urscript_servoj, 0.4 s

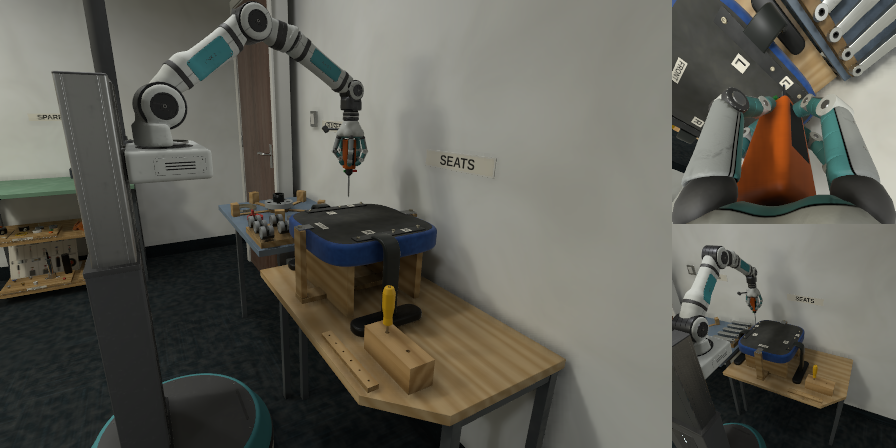R joints -7 43 77 -1 61 17, 693 78 425, -2 -2 -100, 99 -16 -1, 39, tips 0 -29 146, 24 -4 145, 7 22 144, -24 19 145, -27 -11 146. Torso joints 830. Base. Camera -3 -1123 608, 45 84 -30, 88 -47 1
servoj([-0.1257, 0.7573, 1.3394, -0.0148, 1.0615, 0.2909])
rq_move(192)
set_thumb([0.000, -0.029, 0.146])
set_index([0.024, -0.004, 0.145])
set_middle([0.007, 0.022, 0.144])
set_ring([-0.024, 0.019, 0.145])
set_little([-0.027, -0.011, 0.146])
set_torso([0.830])
set_base([0.000, 0.000, 0.0000])

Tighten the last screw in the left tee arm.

servoj([-0.1198, 0.9323, 1.0624, -0.0149, 1.1616, 0.2859])
rq_move(216)
set_thumb([0.001, 0.001, 0.127])
set_index([-0.012, 0.007, 0.117])
set_middle([-0.011, -0.012, 0.116])
set_ring([0.005, -0.011, 0.116])
set_little([0.013, 0.002, 0.116])
